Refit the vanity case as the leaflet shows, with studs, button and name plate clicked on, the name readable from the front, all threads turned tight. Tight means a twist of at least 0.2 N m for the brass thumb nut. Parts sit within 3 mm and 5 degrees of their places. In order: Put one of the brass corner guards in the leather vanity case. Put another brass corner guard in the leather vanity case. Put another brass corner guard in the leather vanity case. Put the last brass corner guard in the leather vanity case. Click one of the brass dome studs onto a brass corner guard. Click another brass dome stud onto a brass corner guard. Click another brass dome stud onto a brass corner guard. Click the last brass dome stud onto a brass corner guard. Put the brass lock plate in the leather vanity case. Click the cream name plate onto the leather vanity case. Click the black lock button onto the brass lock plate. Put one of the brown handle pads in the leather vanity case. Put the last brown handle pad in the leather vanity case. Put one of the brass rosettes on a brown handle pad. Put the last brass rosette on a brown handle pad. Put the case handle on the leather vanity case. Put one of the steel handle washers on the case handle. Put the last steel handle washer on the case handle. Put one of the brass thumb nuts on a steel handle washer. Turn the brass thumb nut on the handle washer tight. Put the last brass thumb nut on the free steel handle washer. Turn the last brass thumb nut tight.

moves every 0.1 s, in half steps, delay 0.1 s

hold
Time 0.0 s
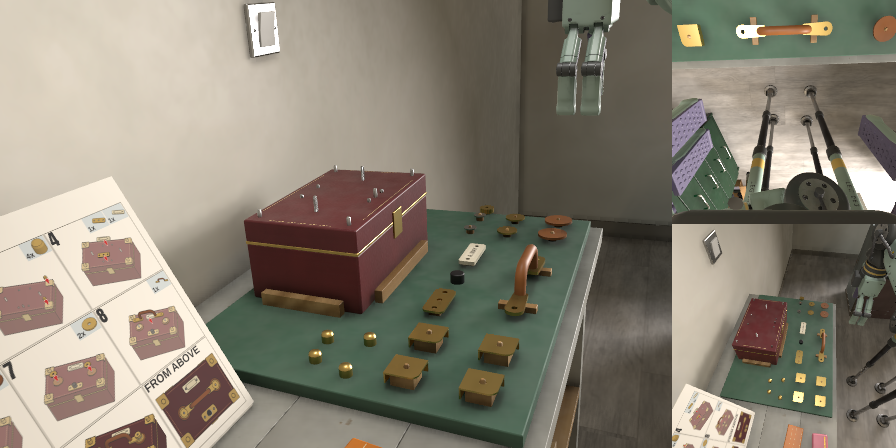C520 R574536438500600500549500587120e576518359

B504500500
B511500500
B516500500
B513500500
hold
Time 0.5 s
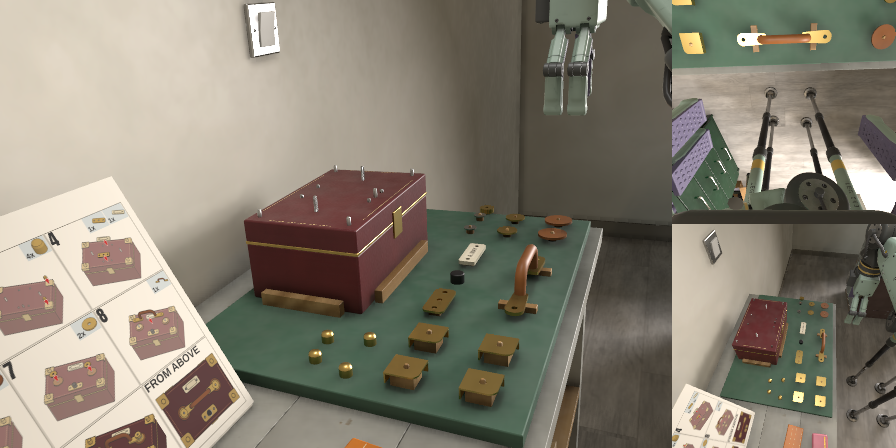C520 R569537441500600500549500587120e572518361

hold
hold
hold
hold
hold
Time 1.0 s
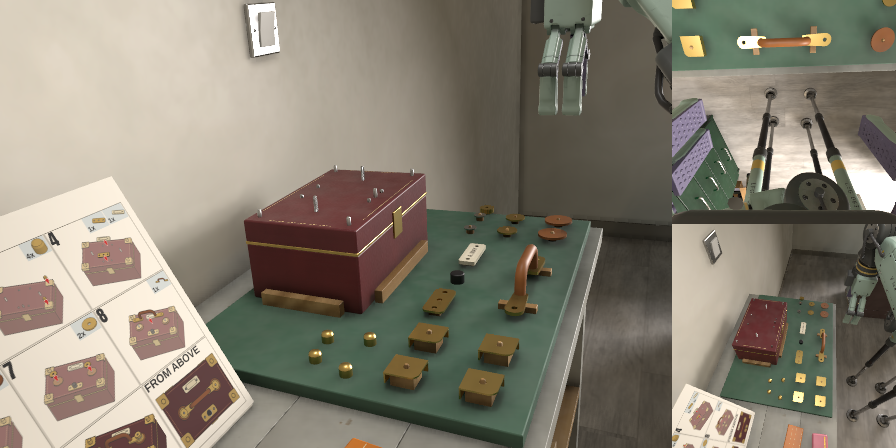C520 R570536440500600500549500587120e572518361

R491508495500500500460e515496489
R478520490500500500460e530492479
R461538480500498500460e543496469
R449550472500498500460e538508467
R433564465500498500460e540512466
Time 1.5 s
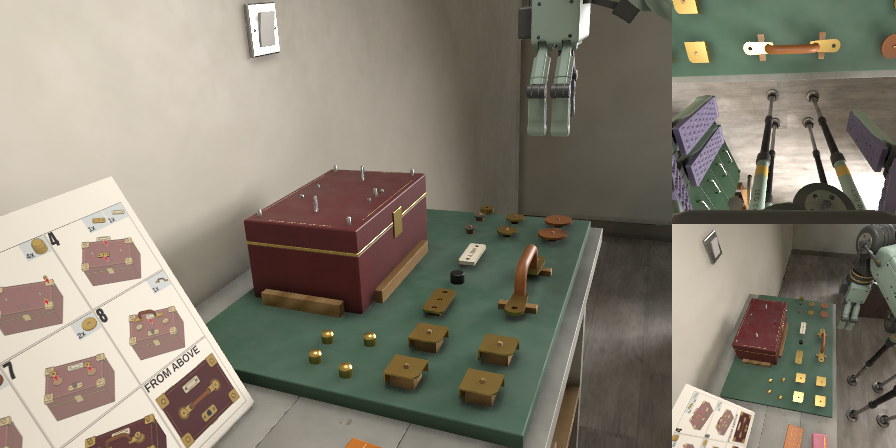C520 R563543437500600500548500588096e579518356

R425572460501498502460e526528469
R421574457501498502467e512540473
R421574457e517526478
R419576458e515520483
R421576457499498503500
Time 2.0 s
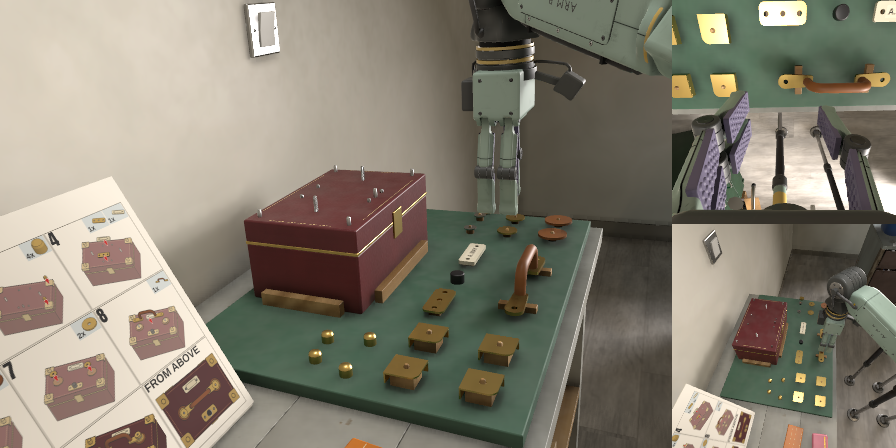C520 R543562426501600500548499588054e584524349

R419578456
R419574458499498503500
R423572461499498503500
R433566465
R453550476501498502500
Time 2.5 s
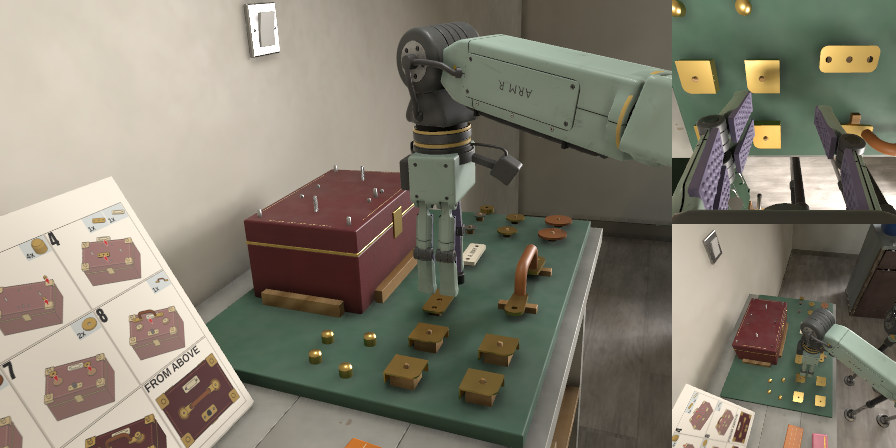C520 R524581416501600500546500589054e580536348

R472538486
R490520496
R496510500
hold
hold
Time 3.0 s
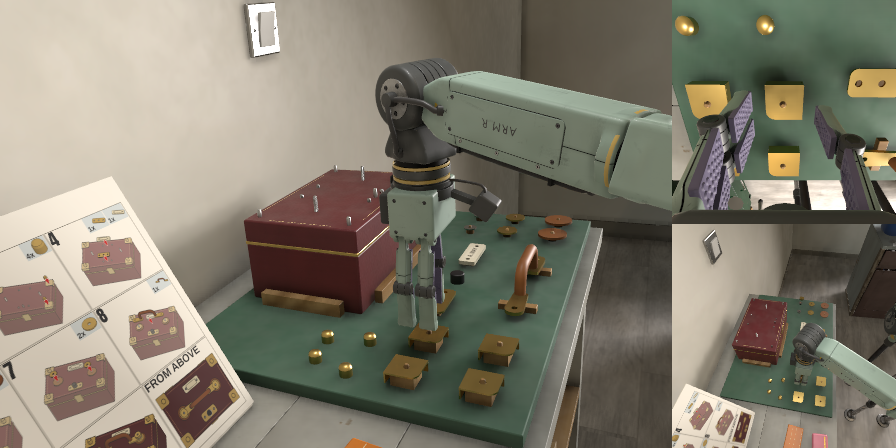C520 R520587414500600500546500589054e579539347

hold
R502514499
R502526499
R502534499
R500532500
R500520500
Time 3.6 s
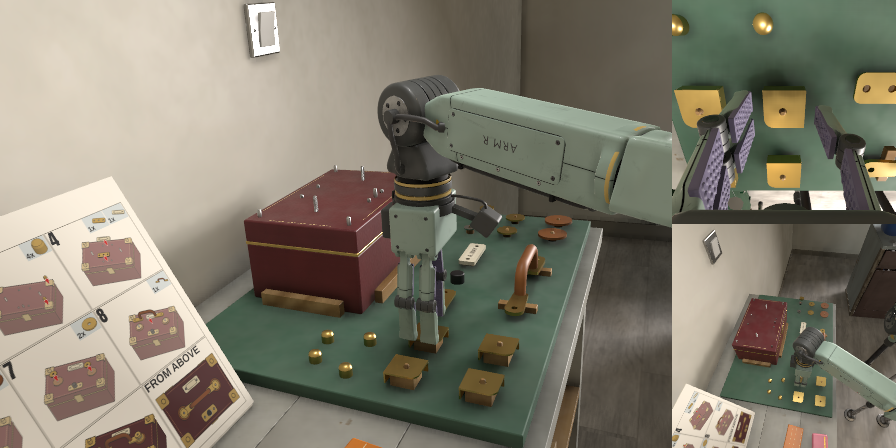C520 R520592414500600500546500589054e579542347

R500508500
hold
R500500500500500500460
R500500500500500500460
R500500500500500500460
R500500500500500500460
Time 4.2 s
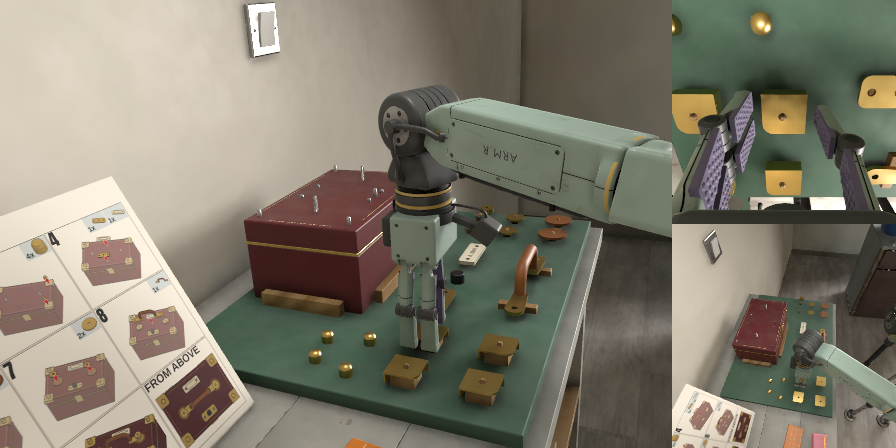C520 R520594414500600500546500589048e579543347

R500500500500500500460
R500500500500500500490
R500500500500500500490
R500500500500500500490
hold
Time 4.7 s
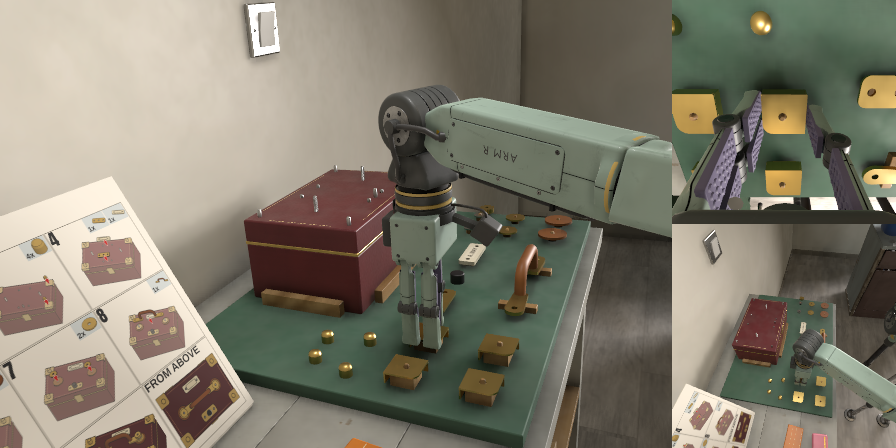C520 R520594414500600500546500589038e579543347

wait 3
R500486500
R499470503
R497446512
R493430529
R488420553
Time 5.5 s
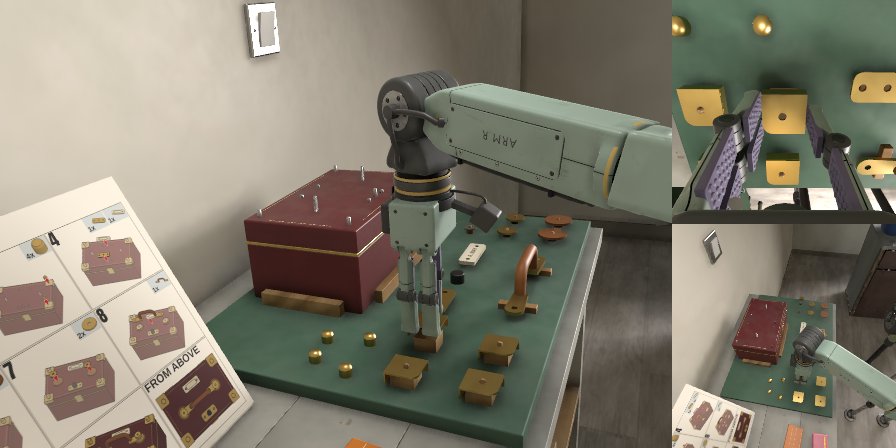C520 R520586416500600500546500589038e577538349

R481420573e449442554
R479418585
R478420587
R476430593
R475444600
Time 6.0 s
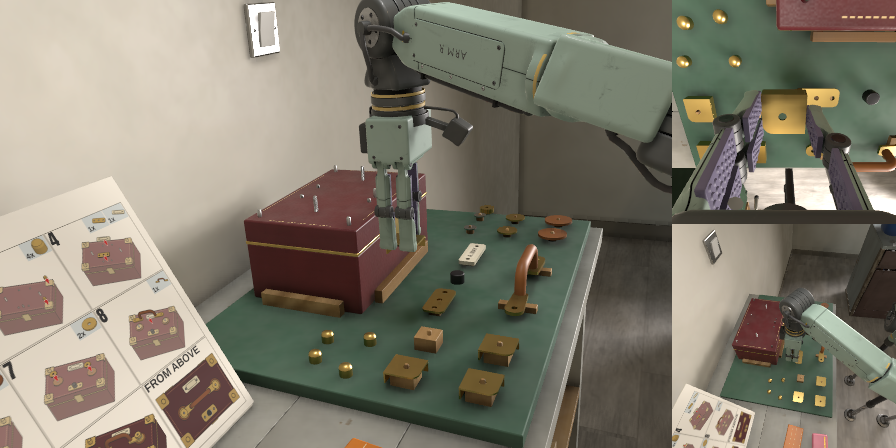C520 R515565435501600500546500589038e564524366

R473462605
R472476609
R470484615
R470486613
R468486615
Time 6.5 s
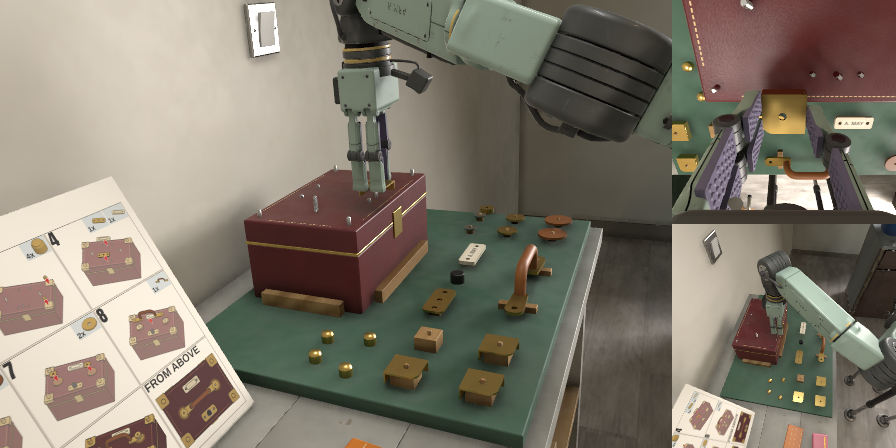C520 R508557463501600500546500589038e550519391

R470490615
R471492616
R470494613
R469500611
R471506610
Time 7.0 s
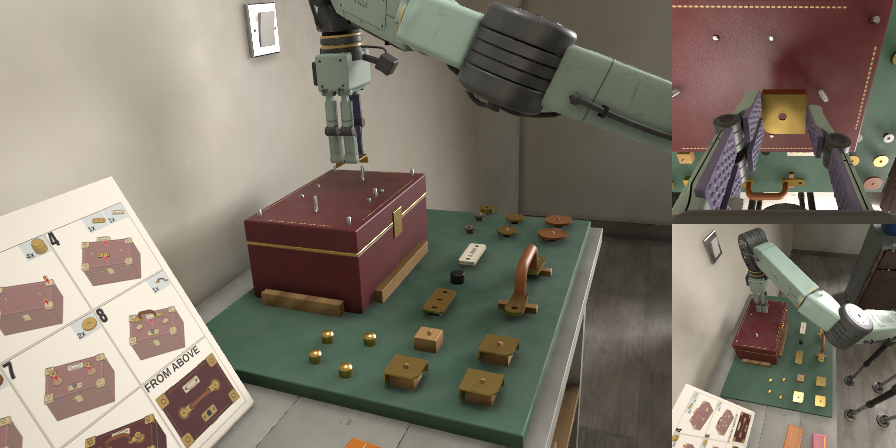C520 R500554493501600500546500589038e544518422

R472516603
R475522591
R482532560
R491534525
R494524502
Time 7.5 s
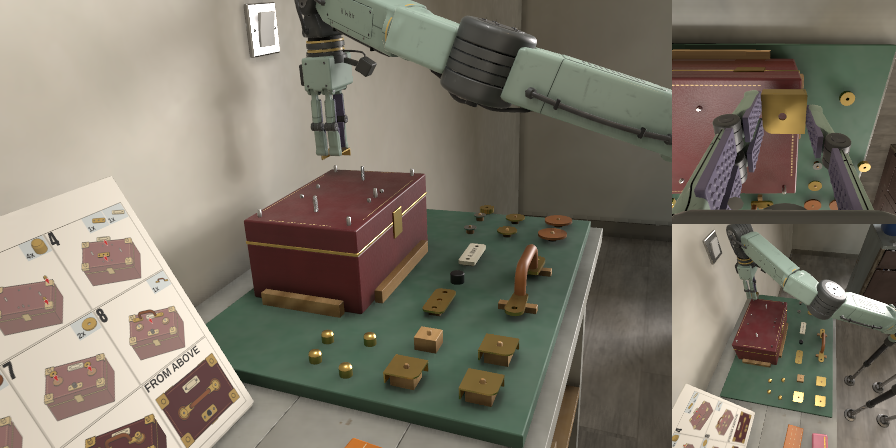C520 R495560514501600499546500589038e544523443

R497512499
hold
R500502500
hold
hold
R500504500
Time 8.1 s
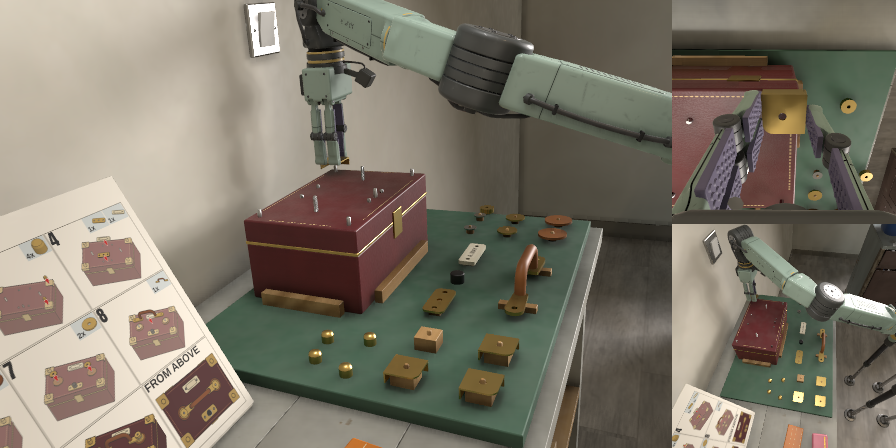C520 R494562514500600500546500589038e544523442

R499506498
R499512498
R500516500
R500518500
R500516500
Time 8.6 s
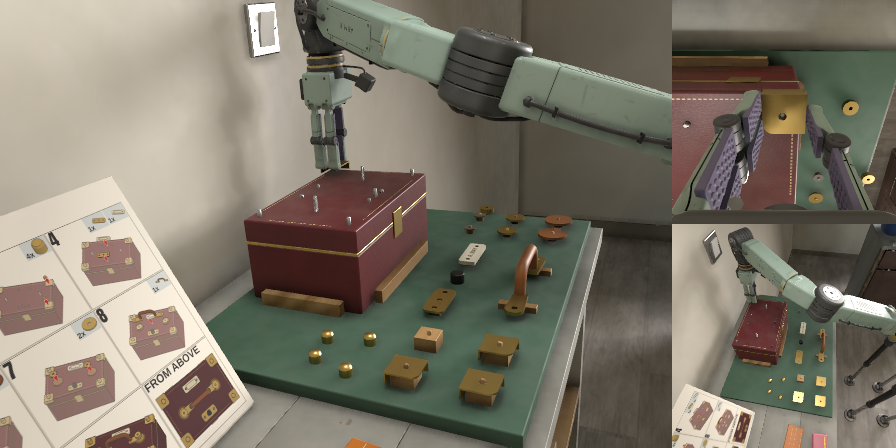C520 R494565514500600500546500589038e543525441

R500510500
hold
hold
hold
R499500498500500500510
hold
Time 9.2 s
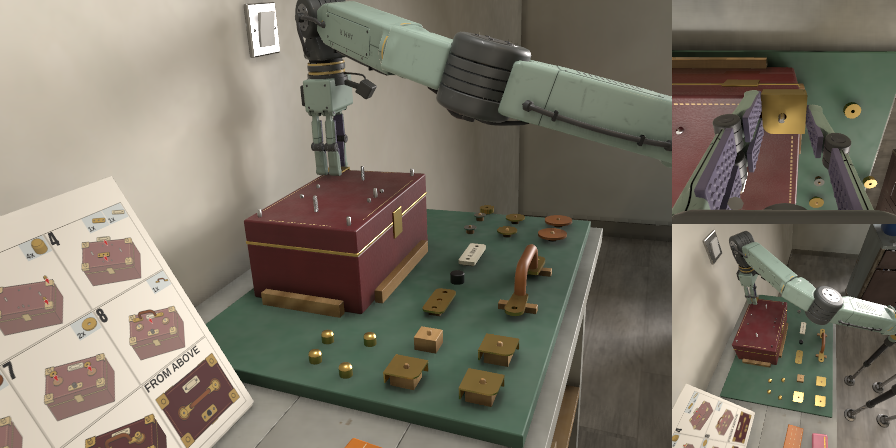C520 R494566514500600500546500589038e543525441

hold
hold
hold
hold
R500488500
R501474497
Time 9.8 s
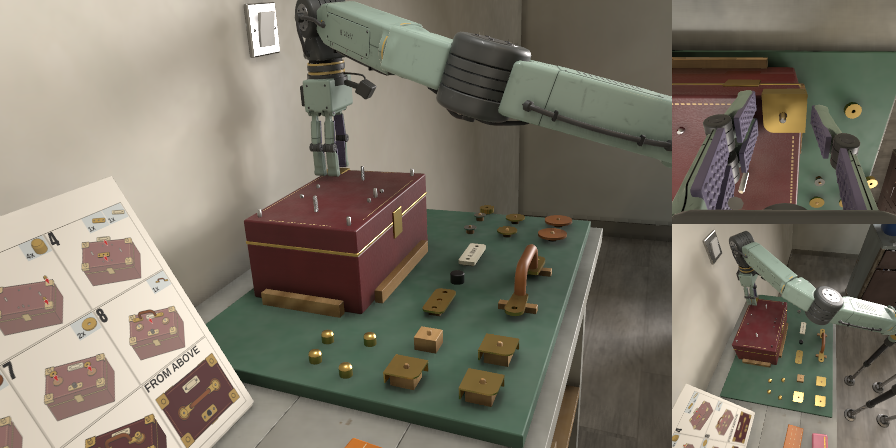C520 R494566514500600500546500589048e543525441

R510462478
R519460453500500500506
R529468425
R538480406
R542492393e509480372
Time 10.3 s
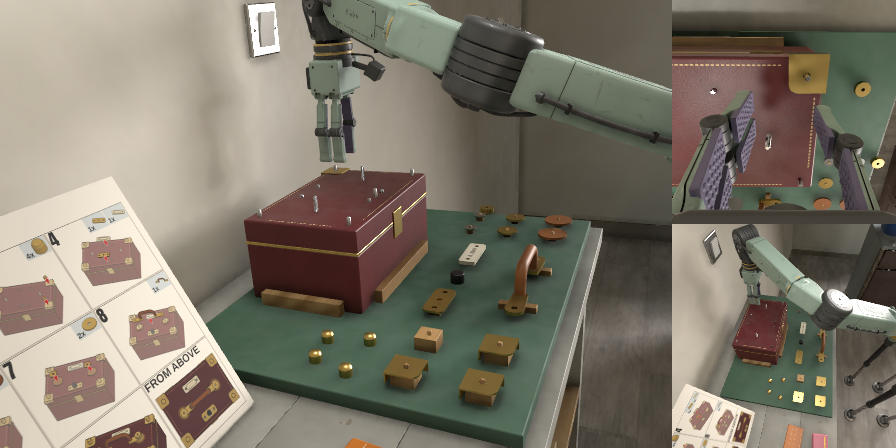C520 R500558501499600500546500589054e543520424

R544498393
R544504394
R545508392
R545514390
R544516394
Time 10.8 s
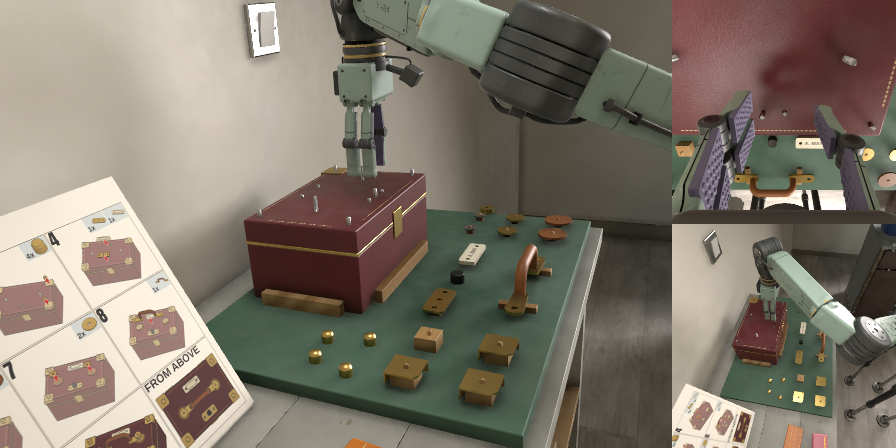C520 R511559473499600501546500589054e549518393

R543520395
R543522395
R541528398
R543534395
R541542398e563528413
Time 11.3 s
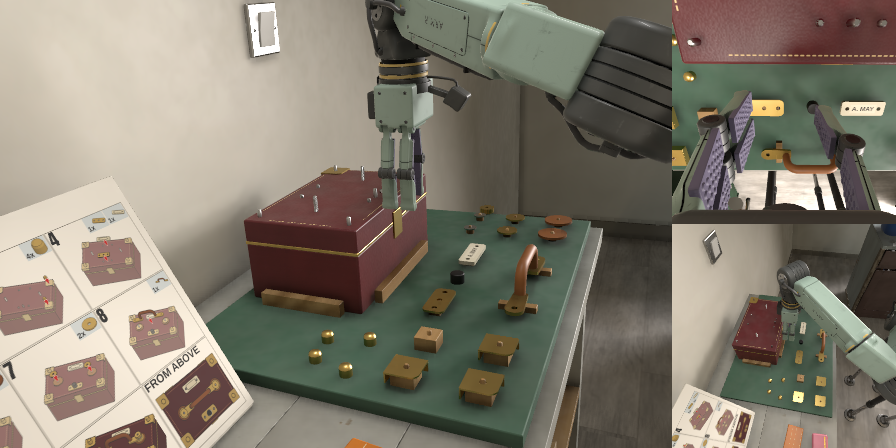C520 R522565447499600501546500589054e562524368

R539544401
R540548400
R539546403
R539546403
R538544406
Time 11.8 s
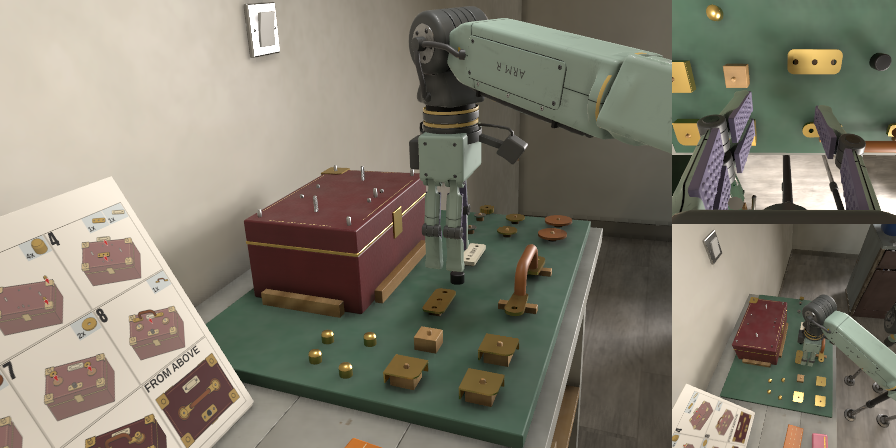C520 R532577421500600501546499589054e581534347

R537540413
R532538421
R522532445
R512526471e529512488
R504516490
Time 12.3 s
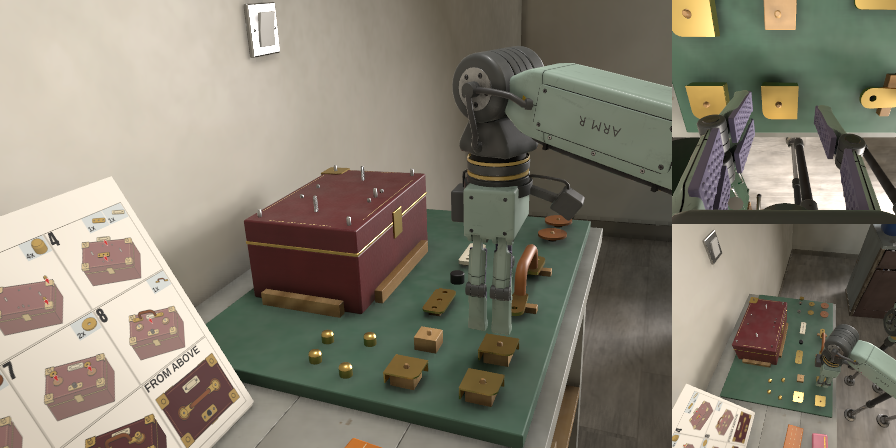C520 R539586405500600501546499589054e598543338

R501508497
hold
R500502500
hold
hold
R498512501
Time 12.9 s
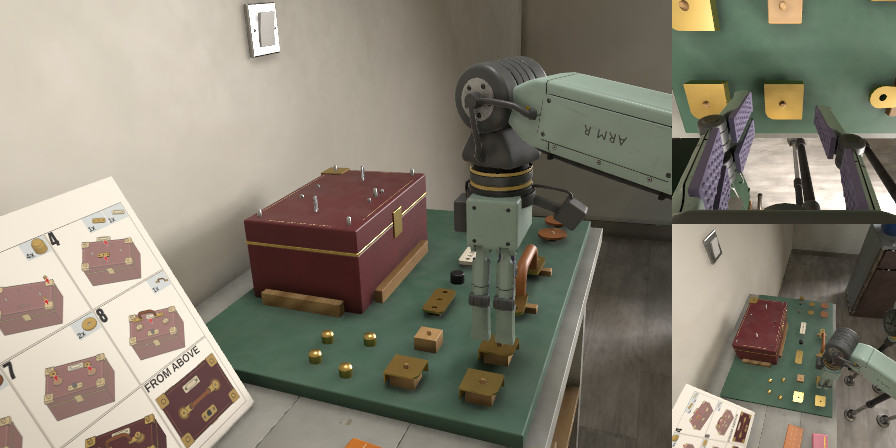C520 R539587404500600500546500589054e598543338

R498526501
R500534500
R500530500
R500518500
R500506500
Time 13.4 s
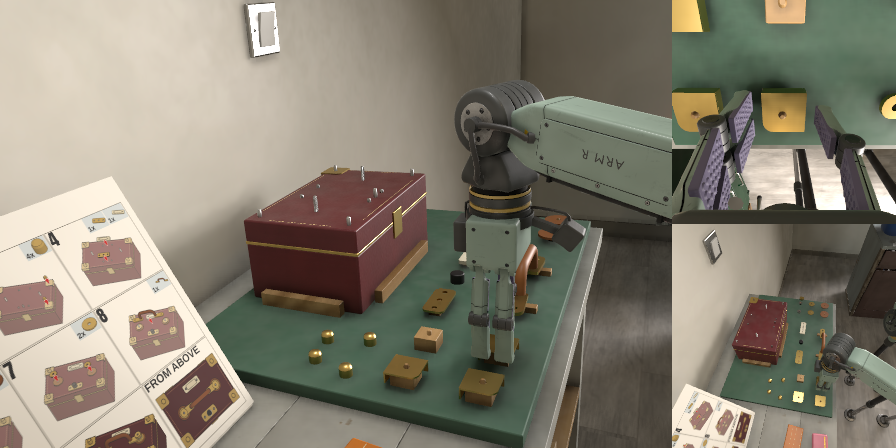C520 R539593405500600500546500589054e598546338

hold
R500500500500500500460
R500500500500500500460
R500500500500500500460
R500500500500500500460
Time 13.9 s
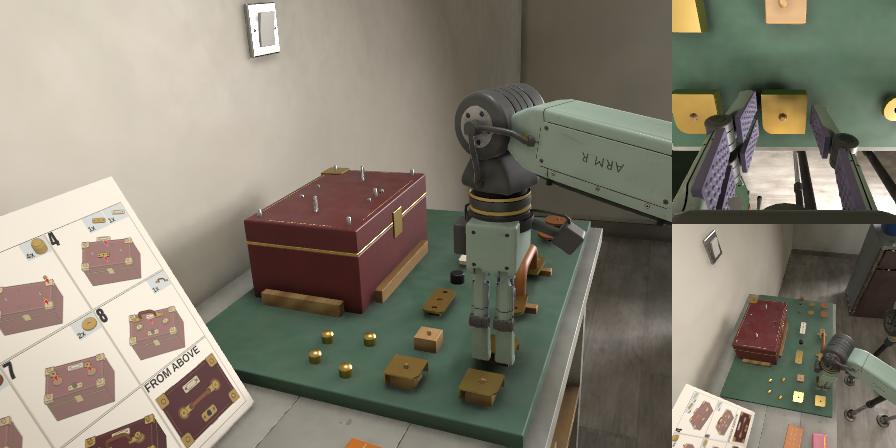C520 R539594404500600500546500589039e598546337

R500500500500500500461
hold
hold
hold
hold
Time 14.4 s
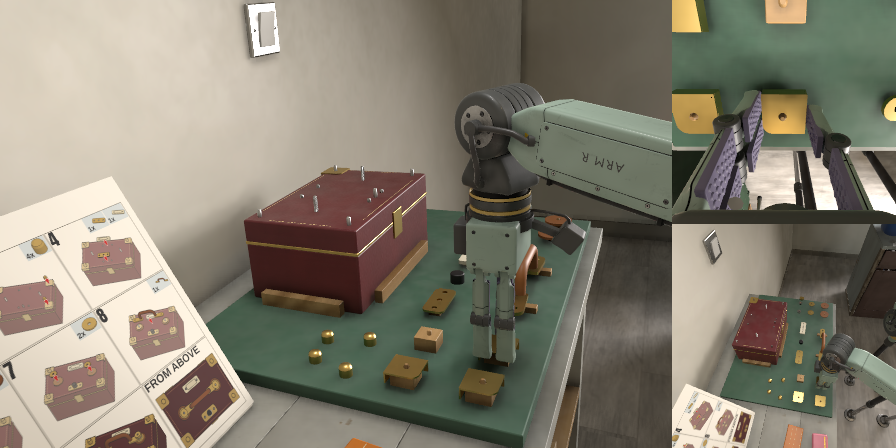C520 R539594404500600500546500589038e598546337

hold
R500486500
R499472503
R489452509498494501500
R474436520500484500500
R452432535500470500500
R432434550500458500500
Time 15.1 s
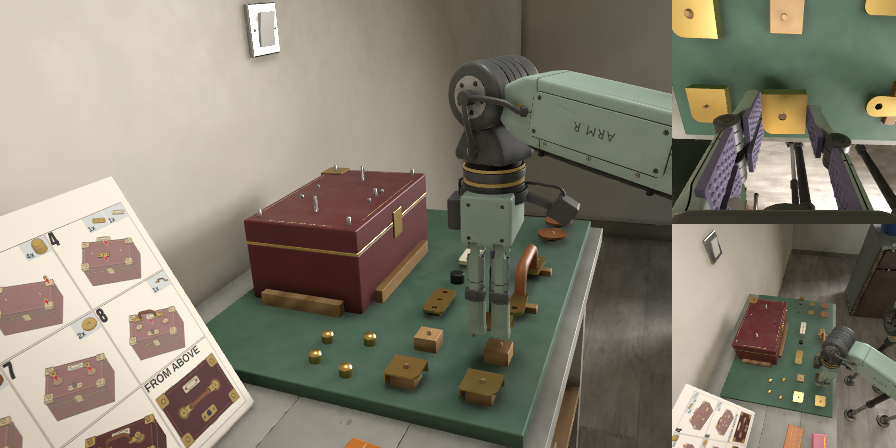C520 R536583407500600500539500592038e591538341

R423438559500454500500
R421436559501452502500
R423436559501452502500e437438566
R421438559501450502500
R419446560501450502500
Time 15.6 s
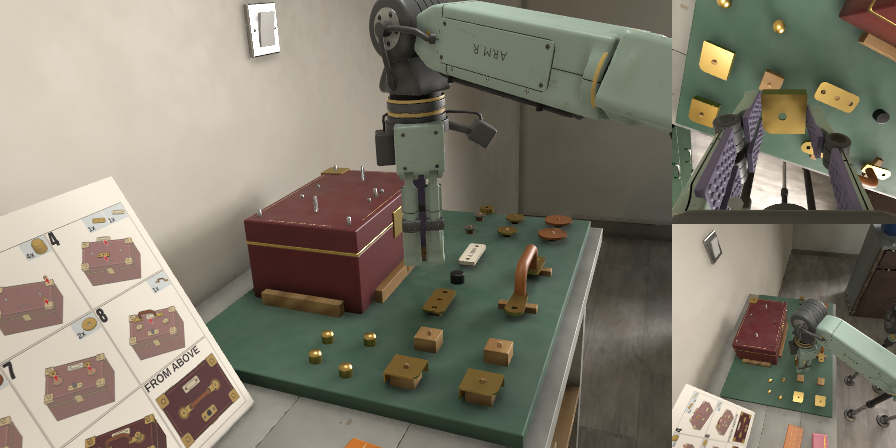C520 R516566422501600500498500600038e573522358

R415456562499448503500
R412472565499446503500
R410484569499444503500
R406496570501442502500
R405500568501442502500
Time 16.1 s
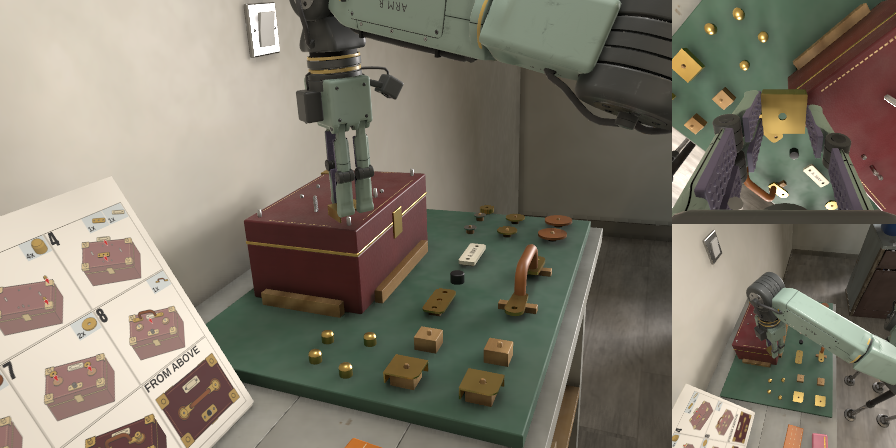C520 R494557439501600500452501588038e556516382

R403502569499442503500
R407504568500444504500
R412504565500446504500
R423508554499452503500
R449518534499470503500
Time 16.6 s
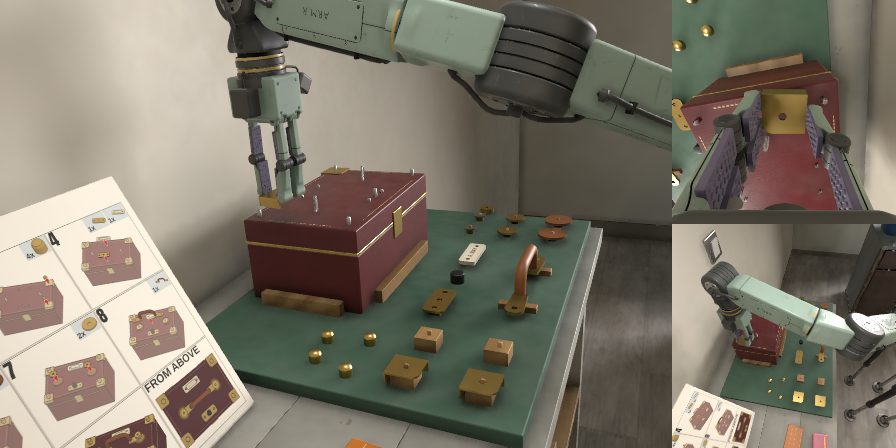C520 R471557456501600500416501554038e544520413

R476530515499486503500
R492524501
R497512497
hold
R500504500
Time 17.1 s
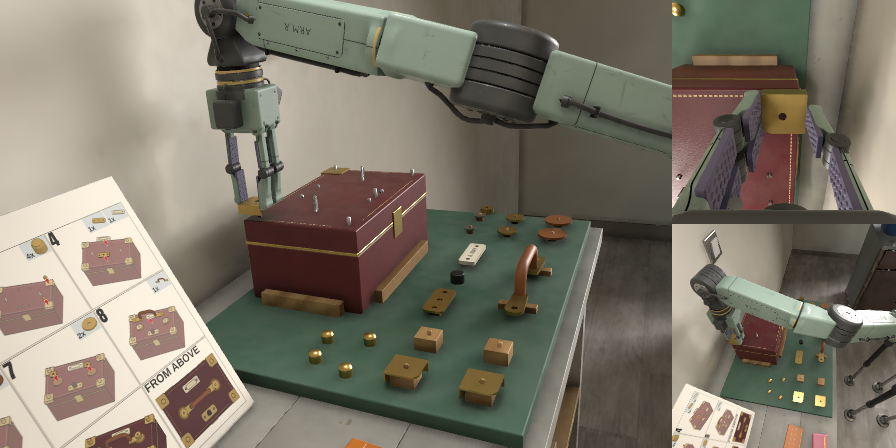C520 R466562459500600500411500546038e543522416

R500502500
hold
hold
R500502500
R500506500500498500500
R500512500
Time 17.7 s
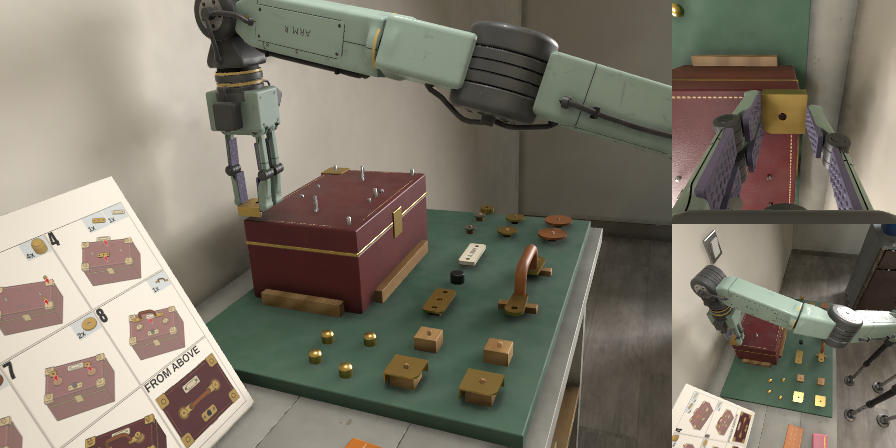C520 R466562459500600500411500546038e542522416

R500516500
R500518500
R500516500
R500510500
hold
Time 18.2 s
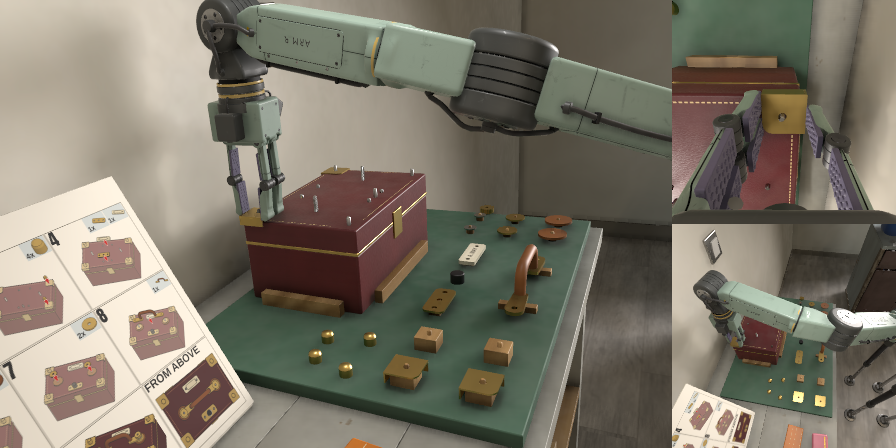C520 R466566459500600500411500545038e542524414

hold
hold
R500500500500500500510
hold
hold
hold
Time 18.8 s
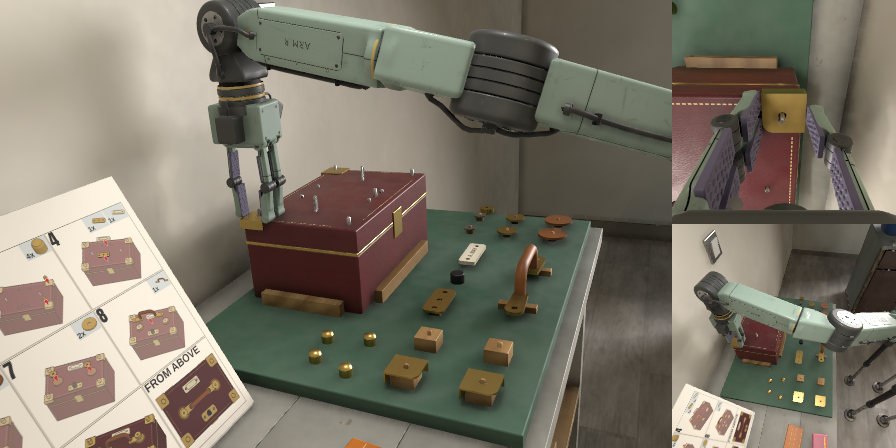C520 R466567459500600500411500545047e542524414

hold
hold
R500488500
R503476497
R514470481
R527474462500500500506
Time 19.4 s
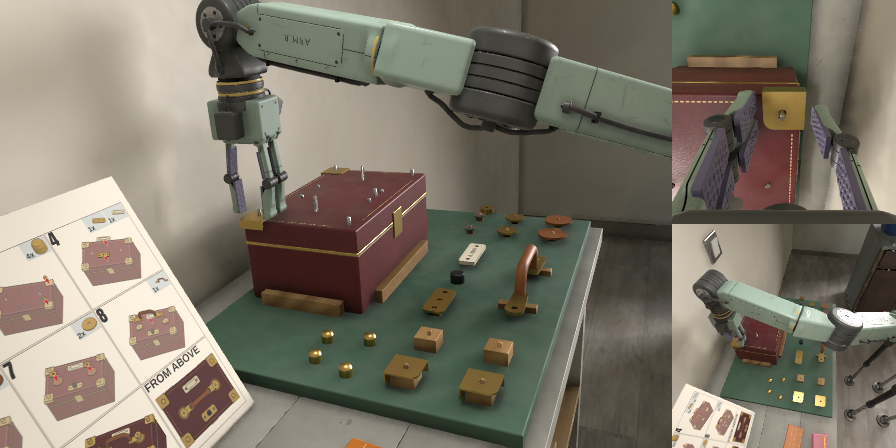C520 R466563459500600500411500545048e543522413

R543484436
R556496422
R563506413
R564514414e552484391
R563522413
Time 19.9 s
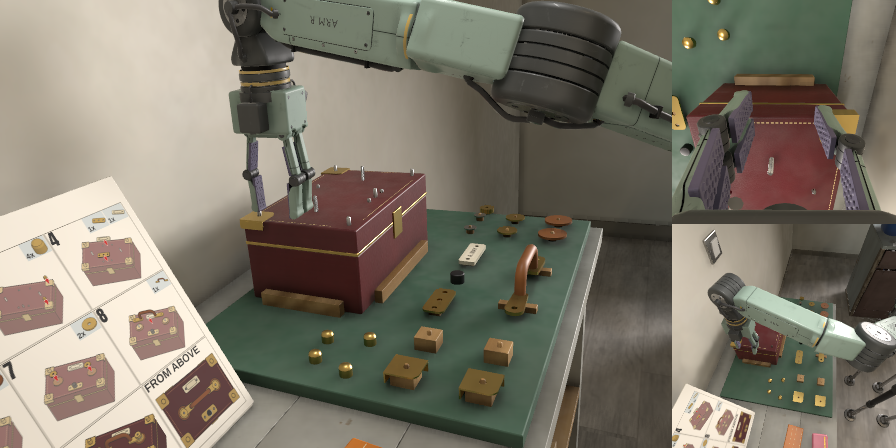C520 R479562441499600500411499545054e553517387

R562530415
R559540419e551522411
R558546417e551540411
R557546419e553540419
R559548419
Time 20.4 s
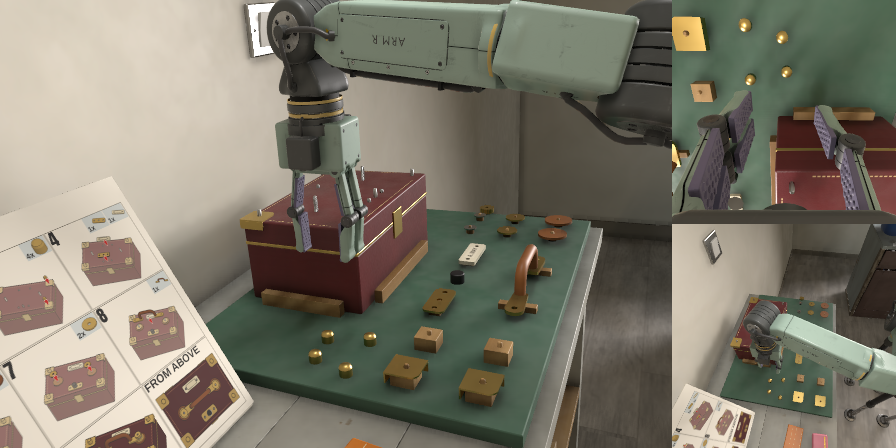C520 R494571420499600500411499545054e567522363

R558548421
R554548423
R552544428
R544536440
R527528462
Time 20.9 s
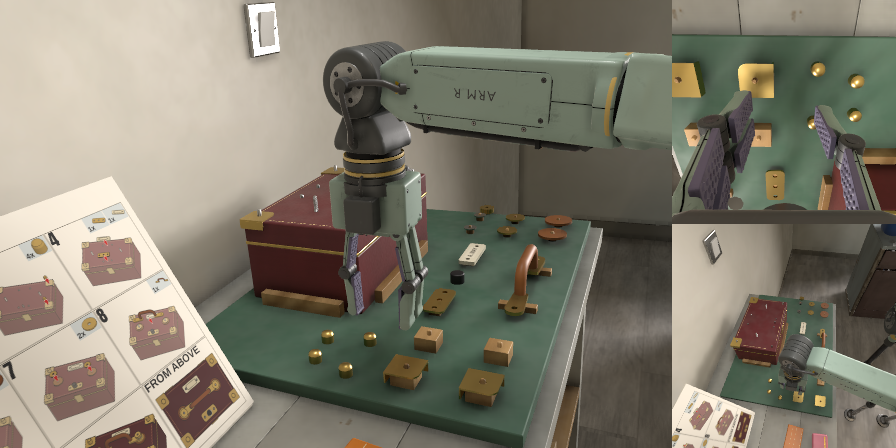C520 R509582401500600500411499545054e584528348

R514526481
R504516494
R501508497
R500502500
hold
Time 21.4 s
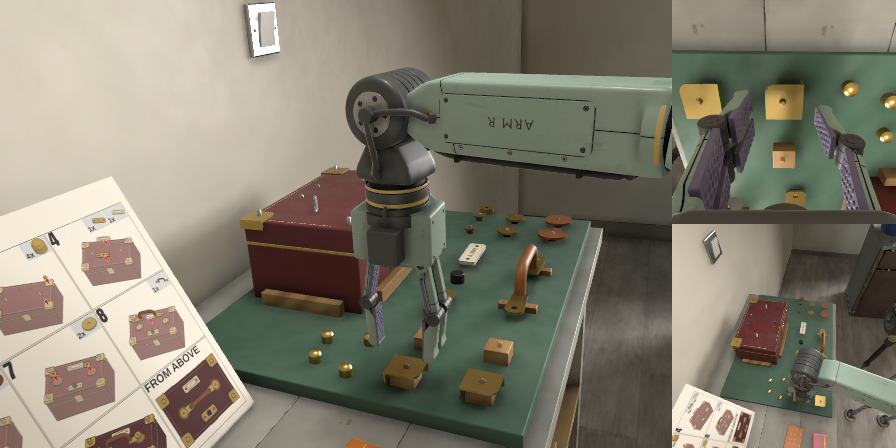C520 R511587397500600500411500545054e586530346

hold
hold
R500512500
R500526500500502500500
R500534500
R500530500
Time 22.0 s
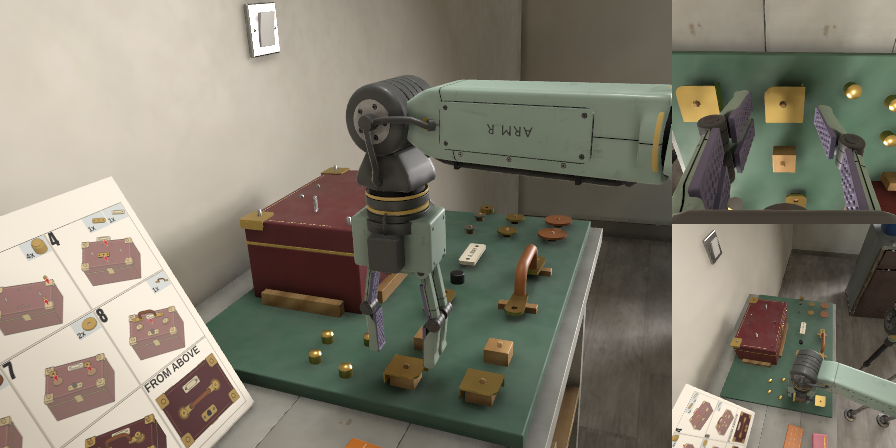C520 R511590397500600500411500546054e586532345

R500520500
hold
hold
R500498500500500500460
R500500500500500500460
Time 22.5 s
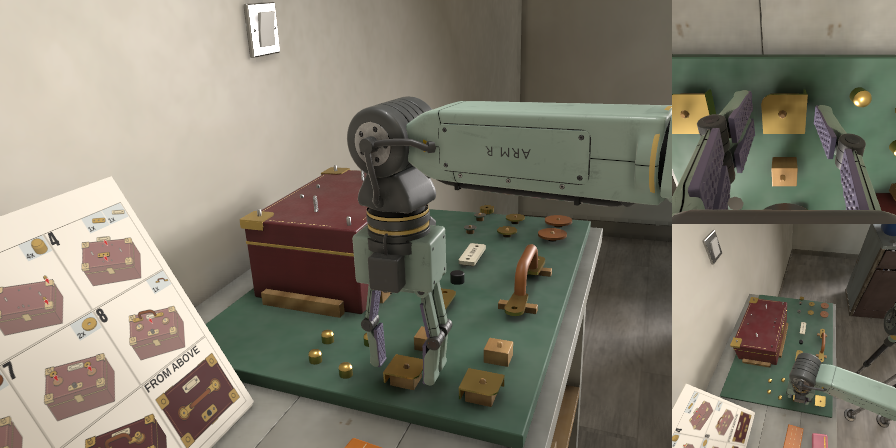C520 R511594397500600500411500546054e586533345

R500500500500500500460
R500500500500500500460
R500500500500500500460
hold
hold
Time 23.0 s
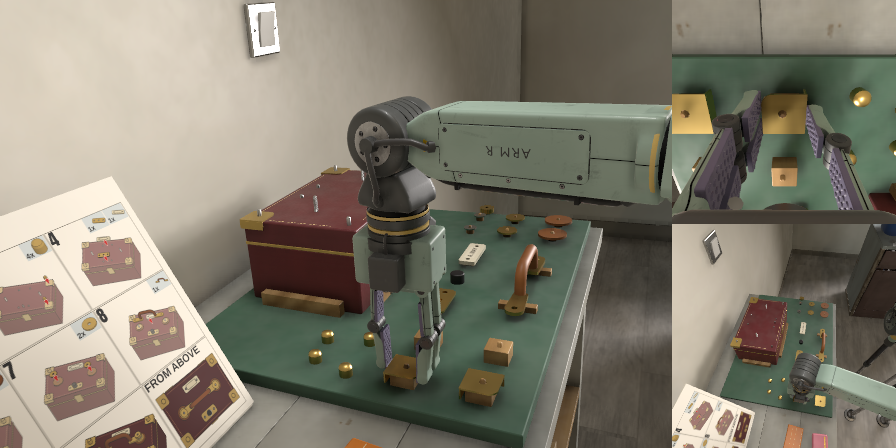C520 R511594397500600500411500546038e585533345

hold
hold
hold
R500486500
R501472502
R501454513498506501500
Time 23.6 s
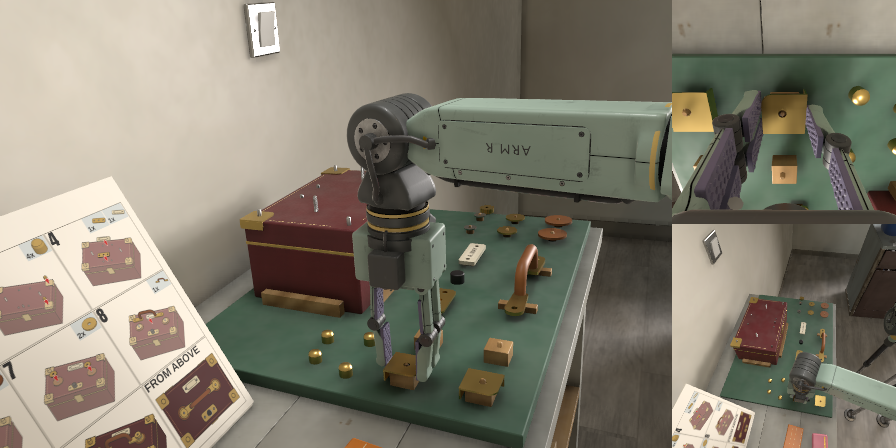C520 R511591397500600500411500546038e586532345

R504442531500514500500
R509438561500526500500
R514444583500538500500
R515448598500544500500
R516446600499544498500
